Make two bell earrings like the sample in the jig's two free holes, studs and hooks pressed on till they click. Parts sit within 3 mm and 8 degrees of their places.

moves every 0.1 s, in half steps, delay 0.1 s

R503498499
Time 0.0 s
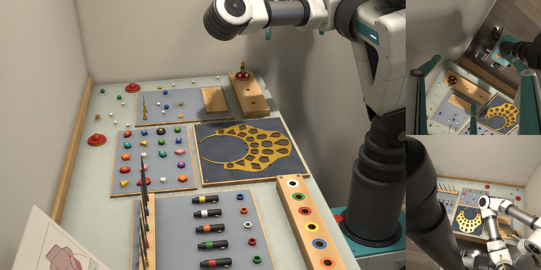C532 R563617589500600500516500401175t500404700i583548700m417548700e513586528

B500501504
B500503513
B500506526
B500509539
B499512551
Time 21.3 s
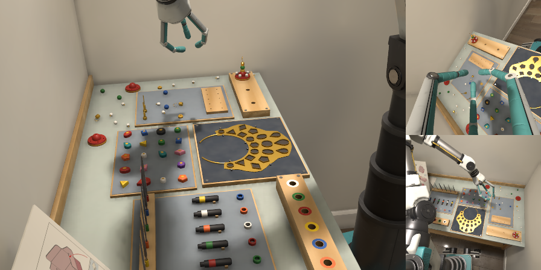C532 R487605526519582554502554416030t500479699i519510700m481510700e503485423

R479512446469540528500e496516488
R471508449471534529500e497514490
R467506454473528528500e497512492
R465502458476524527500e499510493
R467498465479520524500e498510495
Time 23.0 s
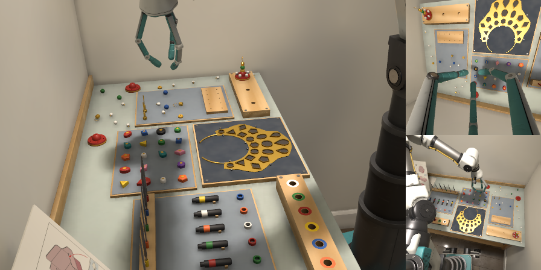C532 R474607510503597524463523410028t500480699i518510700m482510700e503487421

R460554555489498500500t500501500i498499499m502499499
R444572574485498500500t500509497i488493495m512493495
R434584588480498502500t500502500i499500500m501500500e403630590
R429592594477498504500t500505499i493496498m507496498e406678587
R431596595476498505500t500497502i505503503m495503503e420710586
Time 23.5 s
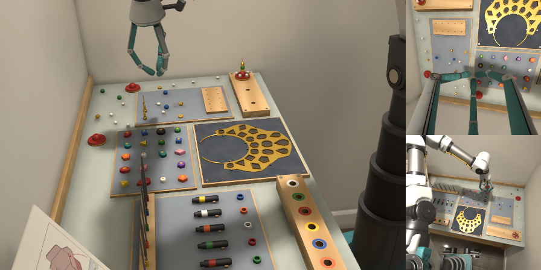C532 R462621523503599513464513408012t500486698i510506698m490506698e486507436

R435598590478498506500e439710592
R447594576483498506500i505503502m495503502e463674591
R463588558485500505500m498501500e479632582
R480574533e492582557
R491558516
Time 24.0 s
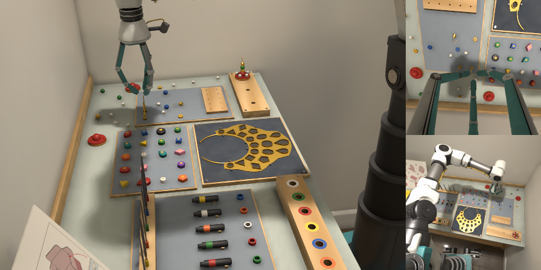C532 R451642537501600500465500406020t500484700i514508700m486508700e478541452

R498536504
R503518499
hold
hold
hold
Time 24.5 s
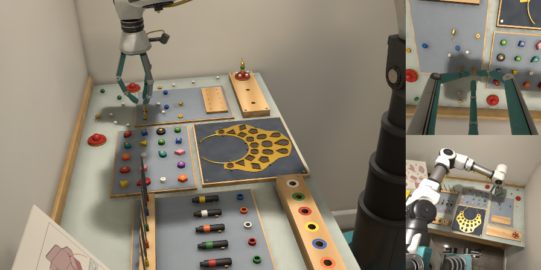C532 R451646537500600500464500407020t500484700i514508700m486508700e478543454

hold
hold
R502496496
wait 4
R503506497
R503516497
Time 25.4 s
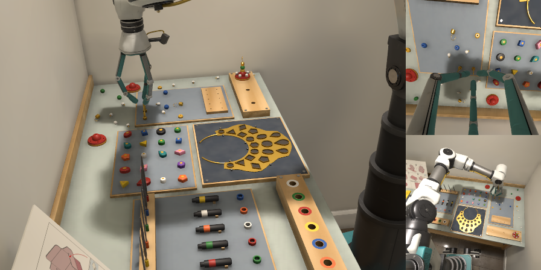C532 R451646537500600500464500407020t500484700i514508700m486508700e478543454

R503530497
R503538497
R503542497
R503540497
R503534499
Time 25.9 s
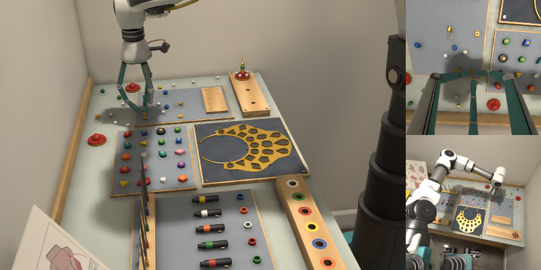C532 R451655537500600500464500407020t500484700i514508700m486508700e478546455

R503524499
R503512499
hold
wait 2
Rt500505500i495497500m504497500
hold
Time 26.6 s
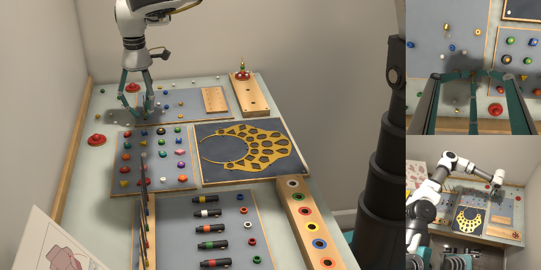C532 R451657537500600500464500407017t500485700i513508700m487508700e478547456

Rt500506500i495497500m504497500
R503498499t500506500i495497500m505498500
Rt500506500i495497500m505498500
Rt500506500i495497500m505498500
Rt500503499i495497498m504498499
